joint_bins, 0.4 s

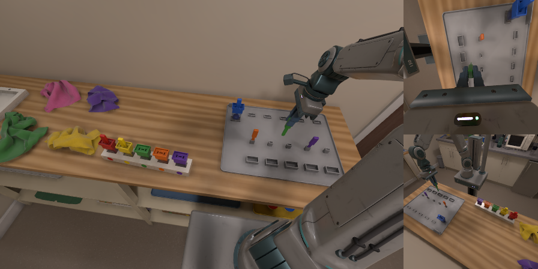R joints 55 17 46 113 -3 56 -96, 471 -77 1089, 1 16 -99, 100 -3 0, 11. Torso joints 569. Base. Camera -2 161 1573, 60 9 -79, 15 -99 0

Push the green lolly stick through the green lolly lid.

108 112 148 147 137 118 167 0 128 128 128 128
